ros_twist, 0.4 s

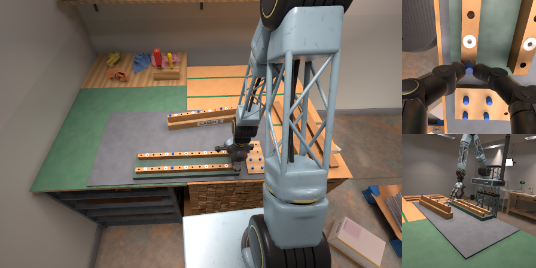R 457 -15 96, 1 0 -100, 100 -7 1, 7, tips 0 -16 176, 30 94 176, 0 14 178, -30 94 176. Camera 14 195 939, 60 -7 -80, -11 -99 0

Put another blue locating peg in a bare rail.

twist: {linear: {x: -0.003, y: 0.001, z: -0.027}, angular: {x: 0.00, y: 0.00, z: 0.00}}
gripper: {position: 0.000}
thumb: {thumb_x: 0.000, thumb_y: 0.049, thumb_z: -0.028}
index: {index_x: 0.000, index_y: 0.004, index_z: -0.003}
middle: {middle_x: 0.000, middle_y: -0.071, middle_z: -0.049}
ring: {ring_x: 0.000, ring_y: 0.006, ring_z: -0.002}
